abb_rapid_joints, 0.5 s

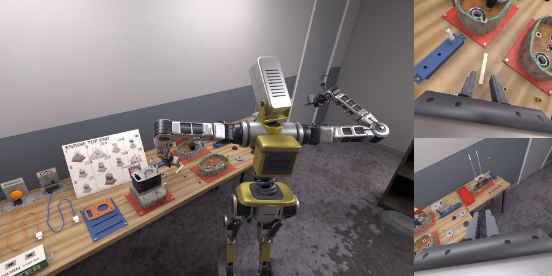R joints 68 100 -32 128 -85 64 24, 405 -348 448, 80 17 -57, 20 -98 -1, 14. L joints 52 110 -104 106 -15 20 -102, 272 489 67, 55 -28 -79, -45 -89 0, 31. Torso joints 415. Base. Camera -905 379 893, 88 -6 -47, -5 -100 4
T_ROB_R: MoveAbsJ [67.6,100.2,-32.4,127.7,-84.9,63.7,24.4], vmax, fine, tool0;
T_ROB_R: g_MoveTo 13.5;
T_ROB_L: MoveAbsJ [51.9,110.2,-104.0,106.0,-14.6,19.9,-101.8], vmax, fine, tool0;
T_ROB_L: g_MoveTo 30.9;
Set_torso [414.6];
Set_base [0.0,0.0,0.0];

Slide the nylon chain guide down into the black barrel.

T_ROB_L: MoveAbsJ [65.1,103.2,-121.5,99.7,-4.4,17.7,-114.0], vmax, fine, tool0;
T_ROB_L: g_MoveTo 26.5;
Set_base [-0.1,0.0,0.0];
